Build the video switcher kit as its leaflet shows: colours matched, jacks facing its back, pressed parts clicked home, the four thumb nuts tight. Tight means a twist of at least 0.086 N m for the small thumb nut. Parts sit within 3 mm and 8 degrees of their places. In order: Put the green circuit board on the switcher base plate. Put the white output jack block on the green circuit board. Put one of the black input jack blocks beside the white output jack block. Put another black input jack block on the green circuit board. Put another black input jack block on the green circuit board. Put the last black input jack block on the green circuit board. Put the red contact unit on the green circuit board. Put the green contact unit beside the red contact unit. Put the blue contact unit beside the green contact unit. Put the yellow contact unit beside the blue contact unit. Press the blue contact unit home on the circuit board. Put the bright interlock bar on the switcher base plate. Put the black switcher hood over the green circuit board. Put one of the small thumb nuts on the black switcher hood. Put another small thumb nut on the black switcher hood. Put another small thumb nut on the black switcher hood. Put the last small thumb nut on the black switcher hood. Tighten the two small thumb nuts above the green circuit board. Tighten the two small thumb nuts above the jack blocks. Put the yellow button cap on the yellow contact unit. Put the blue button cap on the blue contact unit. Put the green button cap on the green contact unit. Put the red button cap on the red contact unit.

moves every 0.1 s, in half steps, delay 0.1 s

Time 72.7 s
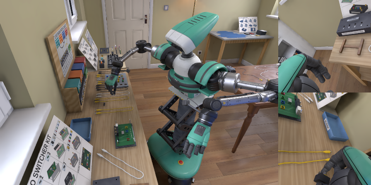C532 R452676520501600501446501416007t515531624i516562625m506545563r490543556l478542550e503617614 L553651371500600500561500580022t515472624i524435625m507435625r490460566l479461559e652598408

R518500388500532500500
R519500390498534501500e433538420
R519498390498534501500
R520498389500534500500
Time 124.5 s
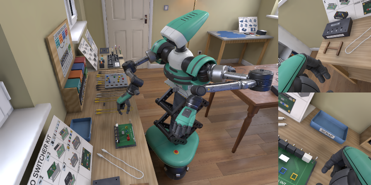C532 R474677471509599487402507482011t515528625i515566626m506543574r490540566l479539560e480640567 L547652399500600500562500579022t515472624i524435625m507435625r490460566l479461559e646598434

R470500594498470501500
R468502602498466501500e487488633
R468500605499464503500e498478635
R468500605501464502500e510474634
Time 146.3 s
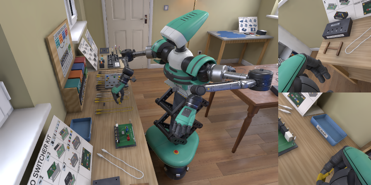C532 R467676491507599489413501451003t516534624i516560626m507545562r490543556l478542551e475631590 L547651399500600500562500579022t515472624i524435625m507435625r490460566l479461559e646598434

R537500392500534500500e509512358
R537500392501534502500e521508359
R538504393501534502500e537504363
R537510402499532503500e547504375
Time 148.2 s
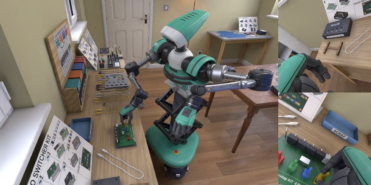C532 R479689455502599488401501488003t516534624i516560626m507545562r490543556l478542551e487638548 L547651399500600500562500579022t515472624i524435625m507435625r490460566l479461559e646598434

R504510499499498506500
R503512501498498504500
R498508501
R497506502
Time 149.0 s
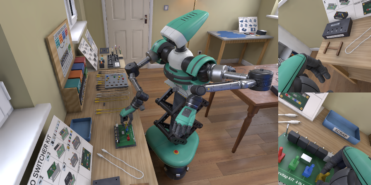C532 R479693455500599487401498487003t516534624i516560626m507545562r490543556l478542551e487639549 L547651399500600500562500579022t515472624i524435625m507435625r490460566l479461559e646598434

hold
R500510500t503517495i503483494
R500516500t503524491i504476490m500500501
R501520502i504475489
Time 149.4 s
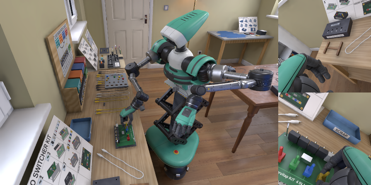C532 R479693455500599487401498487003t516534624i517559626m507545563r490543556l478542551e487640549 L547651399500600500562500579022t515472624i524435625m507435625r490460566l479461559e646598434

R501522502t503524490
R500522500
R500522500
R500516500
R498510501e499496498
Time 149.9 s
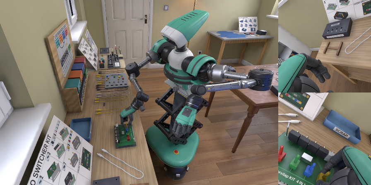C532 R479693455499599486401497487002t516535624i516559625m507545563r490543556l478542551e488640549 L547651399500600500562500579022t515472624i524435625m507435625r490460566l479461559e646598434

R498502501
R500498500
R500496500t502524490m500500499
R501494502
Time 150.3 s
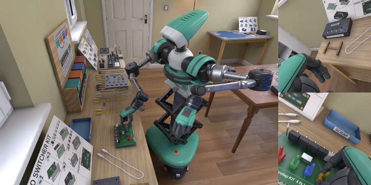C532 R479693455500599487401498487002t516535624i516559625m507545563r490543556l478542551e487639549 L547652399500600500562500579022t515472624i524435625m507435625r490460566l479461559e646598434

hold
R500496500
hold
hold
hold
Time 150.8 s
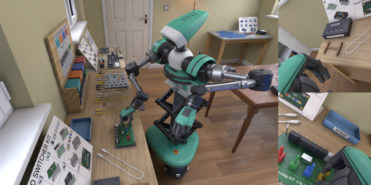C532 R479692455500599487401498487002t515535624i516559626m507545562r490543556l478542551e487639549 L547651399500600500562500579022t515472624i524435625m507435625r490460566l479461559e646598434

Rt502519493i503481492
R500502500t501506498i501493498
Rt500499500i500501500
R501498502t500499500i500501500
R501482502t500499500i500502500
R501468497t500498500i500502500
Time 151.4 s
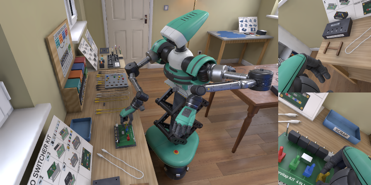C532 R479692455500599487401498487006t515533624i516562626m507545562r490543556l478542551e487639549 L547651399500600500562500579022t515472624i524435625m507435625r490460566l479461559e646598434

R503470483504498499500t500497500i500502500
R506480469507498500500i499502500m500500502r500498503l500500502
R507490464507498500500m500498507r500498506l501498505
R506496467506498498500m500498506r500499505l501497505
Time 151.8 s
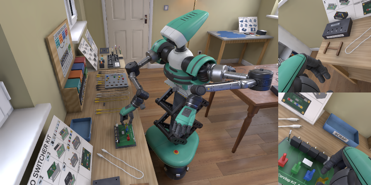C532 R479687451500600490401499486009t515530624i516564626m507545563r490541557l478542552e490636543 L547651399500600500562500579022t515472624i524435625m507435625r490460566l479461559e646598434

R504498481m499499507r500500503l501498505
Rm499500505r500500502l500500503
R500500500m499501505r500500502l500500502
Rm500500502r500500502l500500502
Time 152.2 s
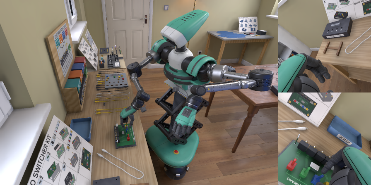C532 R480687447501600493401500485009t515530624i515564626m506543572r490541562l479540558e492635540 L547651399500600500562500579022t515472624i524435625m507435625r490460566l479461559e646598434

R500502500m500501502r500500502
R500514500501498502500m500500501r500500502
R500524500501496502500
R502526499r500500502
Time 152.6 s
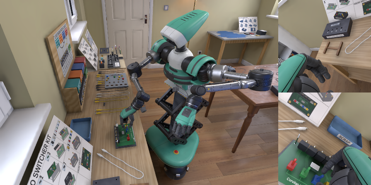C532 R480689447501600493401500484009t515530624i515564626m506543574r490541565l478539559e492636540 L547651399500600500562500579022t515472624i524435625m507435625r490460566l479461559e646598434

R500522500e502502499
hold
hold
hold
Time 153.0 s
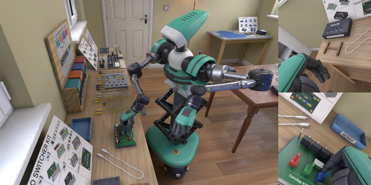C532 R480692447501600493401500483009t515530624i515564626m506543574r490541566l478539559e493637540 L547651399500600500562500579022t515472624i524435625m507435625r490460566l479461559e646598434

Rt500503501i501494500
Rt500504501
R498494501t500504500i501493499
R498486501t500506499i500499499
R500482500i500494498r500500499
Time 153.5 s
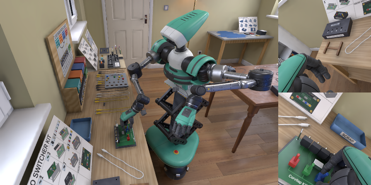C532 R480692447501600493401500483005t515532625i516560626m506543574r490541566l479539559e492636540 L547652399500600500562500579022t515472624i524435625m507435625r490460566l479461559e646598434

R500482500t500510497i501489497m500500498r500500498l500500498
R500488500t501514495i502483494m500500497r500500497
Rt502515495m500500497r500500497l501500497
Rm500500497r500500497
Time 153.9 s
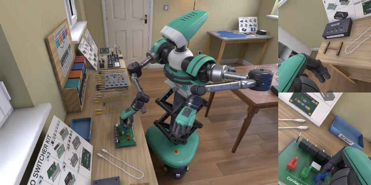C532 R480689447501600493401499483003t515533625i516559626m506543572r490541565l478539558e492635540 L547651399500600500562500579022t515472624i524435625m507435625r490460566l479461559e646598434

Ri503485495m500500497r500500497l501501498
Rm500500497r500500497l501501498
R503506501498504497500m500500497l500500498
R503514501495506493500m500500497r499500497l500500498
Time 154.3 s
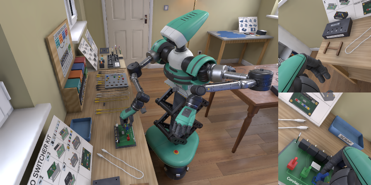C532 R480689447501600493401500483003t515533624i517559626m506544568r491541561l479540555e492636540 L547651399500600500562500579022t515472624i524435625m507435625r490460566l479461559e646598434

R500514500
R496508501499502498500m500500497r500501497l500501498
R497506502
R498506501
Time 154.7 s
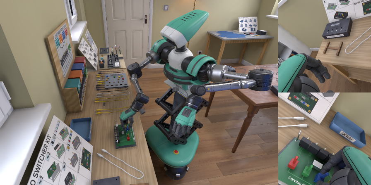C532 R480691447504600491401502486003t515533624i517559626m506544565r490541558l479541553e492637540 L547651399500600500562500579022t515472624i524435625m507435625r490460566l479461559e646598434

R498508501m500501498r499501499l500501499
R500510500
hold
Rr500501499
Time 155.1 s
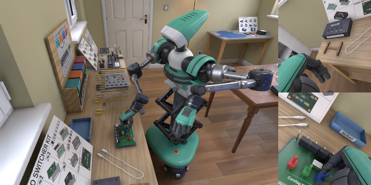C532 R480693447503600491401502486003t515533624i517559626m506545563r490542556l478542551e493637540 L547651399500600500562500579022t515472624i524435625m507435625r490460566l479461559e646598434

hold
hold
R501510502t504522492i503479491
R501516502t504526490i503475489
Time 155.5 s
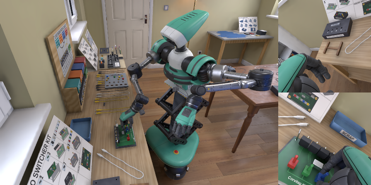C532 R480693447503600491401502486003t515533624i517559626m506545563r490543556l478542551e493638540 L547651399500600500562500579022t515472624i524435625m507435625r490460566l479461559e646598434

R500520500i502475488
R501524497t502526489i499475488
R502526499
hold
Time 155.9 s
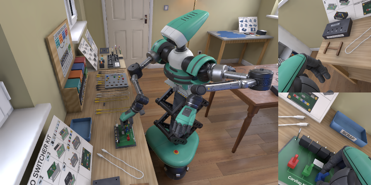C532 R480693447503599490401501486002t514534624i516558625m506545563r490543556l478542551e493638540 L547651399500600500562500579022t515472624i524435625m507435625r490460566l479461559e646598434

R499516503t504525490
R499510503
R501502502
R501496502
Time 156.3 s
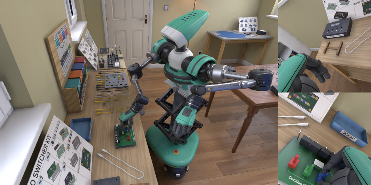C532 R480693447503599490401502486003t514534624i516558625m506545563r490543556l478542551e493638540 L547652399500600500562500579022t515472624i524435625m507435625r490460566l479461559e646598434

R501494502
R501492502
R501492502
hold
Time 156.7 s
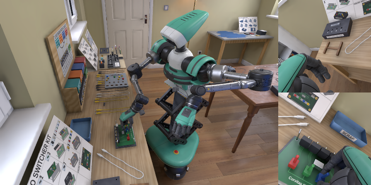C532 R479692447503600491401502486003t514534624i516558625m506545563r490543556l478542551e493638540 L546651399500600500562500579022t515472624i524435625m507435625r490460566l479461559e646598434

hold
R503500501t503520493i504480492
R504502502t501507498i501493498
Rt500499500i499500500
R503496501t499498500i497501500
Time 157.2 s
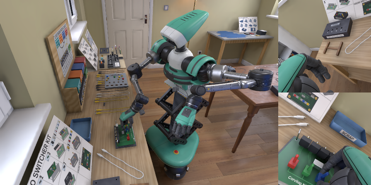C532 R480693447503600491401502486003t515534624i518559626m506545563r490543556l478542551e493638540 L547651399500600500562500579022t515472624i524435625m507435625r490460566l479461559e646598434

R503474501t500498500i499501499e492484498
R501446504t500497500i500501499e485470503
R494428519500496500500t500496500i500502499e471460518
R487428541500492500500t500497500m500499505r500500503l501498502e458464541
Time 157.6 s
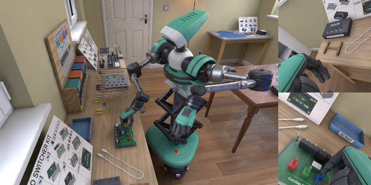C532 R480685448503600491401502486007t514531624i516562625m506545563r490543556l478542551e489633542 L547651399500600500562500579022t515472624i524435625m507435625r490460566l479461559e646598434

R477454572502484499500t501499500m500499504r500499504l500499502e446482576
R467480596503478501500i500501500m500499508r500498507l501498505e442496606
R463496608503474501500r500499504l500500504e449500623
R465500612503474501500r500500504l500499502e459498628
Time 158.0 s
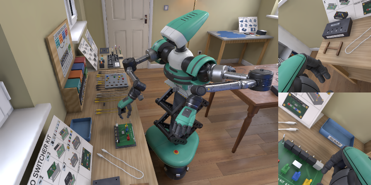C532 R475677463504600492404501474010t515529624i515565625m506543569r490541561l479540555e478630562 L547652399500600500562500579022t515472624i524435625m507435625r490460566l479461559e646598434

R465500612503474501500m500500502r500500502l500500502e472496631
R464502610503474501500m500500502r500500502e484494632
R464502610502474499500m500500502r500500502e497490633
R464500610503474501500m500500502l500500502e509484632
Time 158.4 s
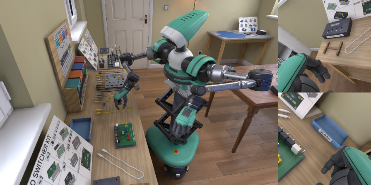C532 R467677487504600494410501456010t515529624i515565625m506543572r490541564l478540558e474629590 L547651399500600500562500579022t515472624i524435625m507435625r490460566l479461559e646598434

R467500610501476502500r500499501e521482629
R467500608501476502500r500499501e532478624
R469502609503474501500l501499501
R470500611503474501500
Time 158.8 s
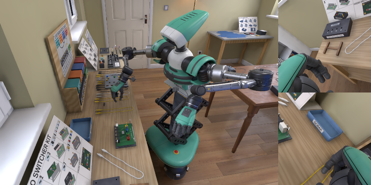C532 R461677507504600495418501442010t515529624i515565625m506543574r490540566l478540559e478626610 L547651399500600500562500579022t515472624i524435625m507435625r490460566l479461559e646598434

R471500610502476499500
R471500610502476499500
R474500610501474502500
R475500612501474502500
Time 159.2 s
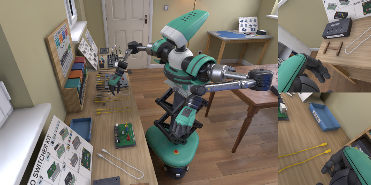C532 R455677530505600497430501428010t515529624i515565625m506543574r490540566l479539560e490620632 L547651399500600500562500579022t515472624i524435625m507435625r490460566l479461559e646598434

R478500612501474502500
R478500612501474502500
R480500611501474502500
R481500613503476501500
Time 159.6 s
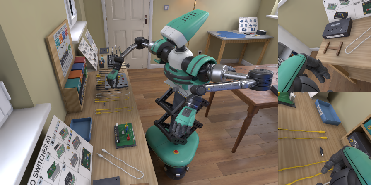C532 R450677554504600498445501416010t515529624i515565625m506543574r490540566l479539560e505614646 L547651399500600500562500579022t515472624i524435625m507435625r490460566l479461559e646598434

R484500613503474501500e551488528
R486500614500474500500e542494519
R487500611500474500500e535498515
R488502613501474502500
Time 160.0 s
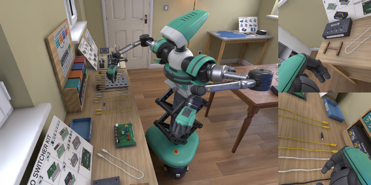C532 R446677581503600499463500407010t515529624i515565625m506543574r490540566l479539560e518610652 L547652399500600500562500579022t515472624i524435625m507435625r490460566l479461559e646598434

R491500613501474502500
R492500615501474502500
R491500613503474501500
R491502613503474501500
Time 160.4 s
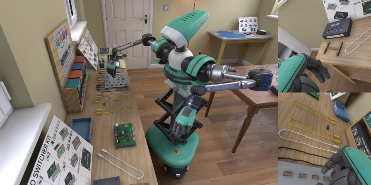C532 R445677602502600499479500402010t515529624i515565625m506543574r490540566l479539560e522610654 L547651399500600500562500579022t515472624i524435625m507435625r490460566l479461559e646598434

R492502612502474499500
R492502615501474502500
R492502615501474502500
R491504611503474501500
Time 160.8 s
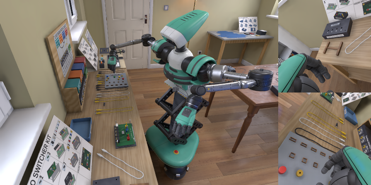C532 R443677629500600499499499400010t515529624i515565625m506543574r490540566l479539560e518611652 L547651399500600500562500579022t515472624i524435625m507435625r490460566l479461559e646598434

R493518595503476501500
R495534577503482501500
R496546547503490498500
R498546518
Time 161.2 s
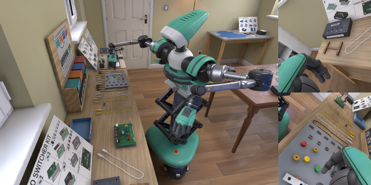C532 R441681648500600499514499401010t515529624i515565625m506543574r490540566l479539560e509614648 L547651399500600500562500579022t515472624i524435625m507435625r490460566l479461559e646598434

R499532503
hold
hold
hold
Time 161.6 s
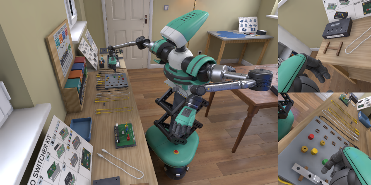C532 R441687649501600500515500401010t515529624i515565625m506543574r490540566l479539560e508615647 L547651399500600500562500579022t515472624i524435625m507435625r490460566l479461559e646598434

R501514497501498502500
R501528494
R501532494
R502524499
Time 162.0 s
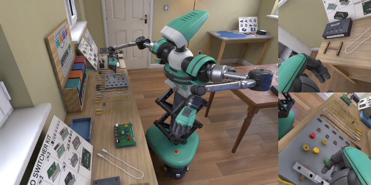C532 R441690649500600501516501401010t515529624i515565625m506543574r490540566l479539560e507616647 L547651399500600500562500579022t515472624i524435625m507435625r490460566l479461559e646598434

R500514500
hold
hold
hold
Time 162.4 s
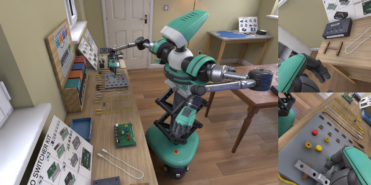C532 R441693648500600501516501401010t515529624i515565625m506543574r490540566l479539560e506616646 L547651399500600500562500579022t515472624i524435625m507435625r490460566l479461559e646598434

Rt500504500i500496500
hold
Ri500495500
Rt500503500i500495500
Rt500503500i500495500
